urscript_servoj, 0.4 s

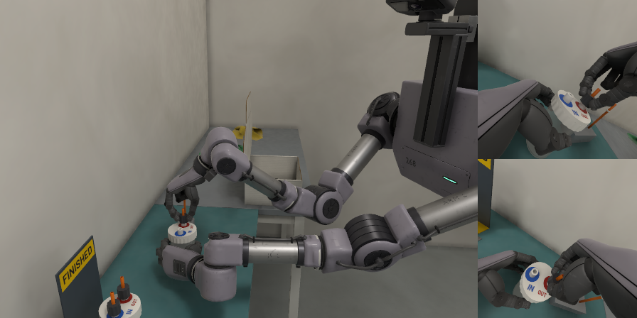R joints 45 -15 82 -29 -93 22, 654 -202 145, 0 0 -100, 91 -41 0, 16, tips 16 30 124, 22 61 125, 5 61 124, -12 43 56, -28 40 51. L joints 50 -20 39 61 -54 0, 659 -180 73, -26 -92 -28, -96 28 -1, 56, tips 15 -13 124, 24 -84 125, 5 -85 125, -14 -83 122, -34 -77 109. Torso joints 406. Base. Camera 732 624 594, -25 -91 -33, -96 27 0
servoj([0.7827, -0.2679, 1.4267, -0.5119, -1.6225, 0.3754]) # right
rq_move(213) # right
set_thumb([0.016, 0.030, 0.124]) # right
set_index([0.022, 0.061, 0.125]) # right
set_middle([0.005, 0.061, 0.124]) # right
set_ring([-0.012, 0.043, 0.056]) # right
set_little([-0.028, 0.040, 0.051]) # right
servoj([0.8807, -0.3486, 0.6774, 1.0691, -0.9365, 0.0017]) # left
rq_move(106) # left
set_thumb([0.015, -0.013, 0.124]) # left
set_index([0.024, -0.084, 0.125]) # left
set_middle([0.005, -0.085, 0.125]) # left
set_ring([-0.014, -0.083, 0.122]) # left
set_little([-0.034, -0.077, 0.109]) # left
set_torso([0.406])
set_base([0.000, 0.000, 0.0000])

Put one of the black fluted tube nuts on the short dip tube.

servoj([0.7775, -0.1417, 1.5340, -0.0627, -1.6728, -0.0924]) # right
rq_move(205) # right
set_thumb([0.015, 0.029, 0.124]) # right
set_index([0.022, 0.063, 0.125]) # right
set_middle([0.005, 0.064, 0.125]) # right
set_little([-0.027, 0.040, 0.051]) # right
servoj([0.8796, -0.3486, 0.6732, 1.0659, -0.9367, 0.0064]) # left
rq_move(146) # left
set_thumb([0.022, -0.072, 0.097]) # left
set_index([0.021, -0.048, 0.116]) # left
set_middle([0.005, -0.063, 0.120]) # left
set_ring([-0.014, -0.073, 0.121]) # left
set_base([0.000, 0.000, -0.0001])
